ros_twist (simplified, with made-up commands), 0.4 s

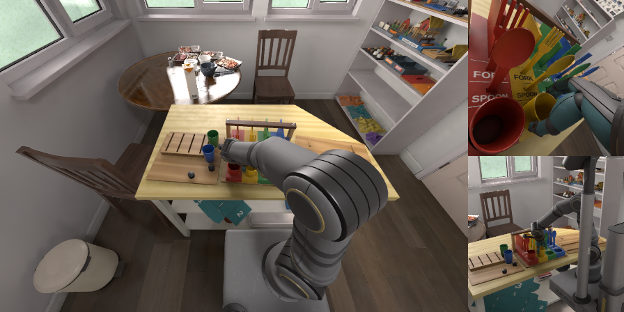R 406 92 82, 2 4 -100, 58 -81 -2, 47, tips 12 9 104, 18 69 105, 4 70 105. Base. Head 0 52. Camera 15 159 644, 62 0 -78, 0 -100 0

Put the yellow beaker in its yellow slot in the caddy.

twist: {linear: {x: 0.002, y: 0.001, z: -0.006}, angular: {x: 0.00, y: 0.00, z: 0.00}}
gripper: {position: 0.050}
thumb: {thumb_x: -0.001, thumb_y: -0.034, thumb_z: 0.002}
index: {index_x: 0.001, index_y: 0.025, index_z: 0.001}
middle: {middle_x: 0.000, middle_y: 0.013, middle_z: 0.002}
cmd_vel: {linear: {x: 0.000, y: 0.000}, angular: {z: 0.000}}
head: {pan: 0.00, tilt: 0.00}
